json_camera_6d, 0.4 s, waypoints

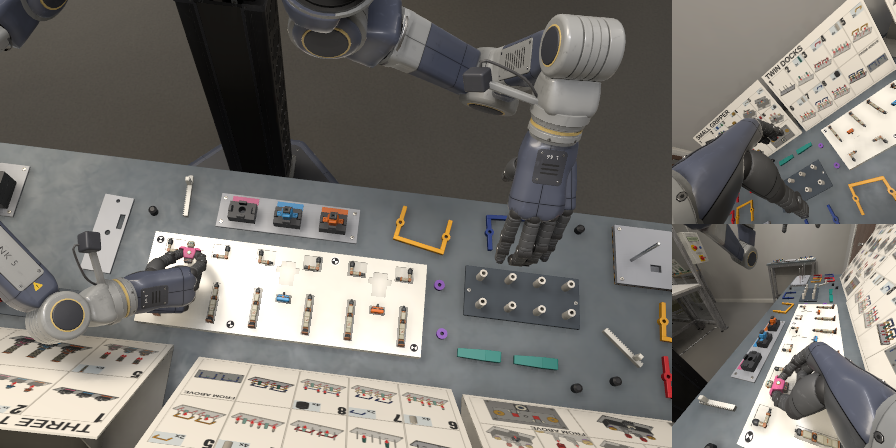R -245 54 981, 7 -36 93, 99 14 -2, 7, tips 16 32 124, 17 62 125, 7 45 63, -10 42 56, -22 41 51. L 227 -12 786, -3 35 94, 12 -93 35, 96, tips 15 12 123, 21 -106 124, 4 -106 125, -13 -107 122, -28 -104 102. Base. Camera 1006, 2 -35 -93
{"right": {"position": [-0.245, 0.054, 0.981], "rotation": [0.120, -0.923, -0.365, 0.990, 0.137, -0.021], "gripper": 0.007, "thumb": [0.016, 0.032, 0.124], "index": [0.017, 0.062, 0.125], "middle": [0.007, 0.045, 0.063], "ring": [-0.010, 0.042, 0.056], "little": [-0.022, 0.041, 0.051]}, "left": {"position": [0.227, -0.012, 0.786], "rotation": [-0.992, -0.126, 0.019, 0.125, -0.927, 0.353], "gripper": 0.096, "thumb": [0.015, 0.012, 0.123], "index": [0.021, -0.106, 0.124], "middle": [0.004, -0.106, 0.125], "ring": [-0.013, -0.107, 0.122], "little": [-0.028, -0.104, 0.102]}, "base": [0.000, 0.000, 0.000]}

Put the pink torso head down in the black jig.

{"right": {"position": [-0.227, 0.024, 0.923], "rotation": [0.049, -0.996, -0.076, 0.975, 0.064, -0.214], "gripper": 0.000, "thumb": [0.017, 0.048, 0.119], "index": [0.018, 0.047, 0.120], "middle": [0.007, 0.045, 0.063], "ring": [-0.010, 0.042, 0.057], "little": [-0.021, 0.041, 0.051]}, "left": {"position": [0.227, -0.012, 0.786], "rotation": [-0.992, -0.125, 0.020, 0.125, -0.927, 0.354], "gripper": 0.096, "thumb": [0.015, 0.012, 0.123], "index": [0.021, -0.106, 0.124], "middle": [0.004, -0.106, 0.125], "ring": [-0.013, -0.107, 0.122], "little": [-0.028, -0.104, 0.102]}, "base": [0.000, 0.000, 0.000]}
